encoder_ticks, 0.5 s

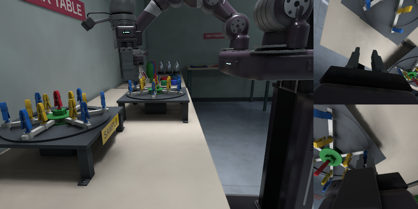R joints 6 43 22 68 0 47 -65, 549 -238 161, 0 -1 -100, 86 -51 0, 11. L joints 6 5 62 58 0 56 -164, 474 233 234, -1 0 -100, 37 -93 0, 36. Torso joints 729. Base. Camera 347 750 291, 9 -96 -27, -100 -8 -3
2112,2536,2296,2824,2044,2580,1310,11,2119,2100,2750,2708,2049,2685,178,36,729,0,0,2048

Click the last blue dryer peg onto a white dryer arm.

2113,2529,2292,2825,2044,2591,1313,45,2119,2100,2751,2708,2049,2685,178,36,729,0,0,2048
